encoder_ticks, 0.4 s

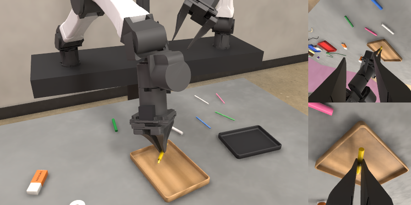R joints 15 55 56 50 98 51, 578 -149 33, 34 -5 -94, 58 80 17, 7. L joints 37 11 96 34 70 20, 364 -16 203, 28 -62 -73, 47 75 -46, 45. Camera 1084 -347 453, -82 29 -49, 33 95 1
2219,2677,2688,2616,3158,2629,7,2466,2168,3141,2438,2849,2281,45

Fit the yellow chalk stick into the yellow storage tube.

2219,2679,2719,2585,3158,2628,5,2466,2168,3141,2438,2849,2281,44
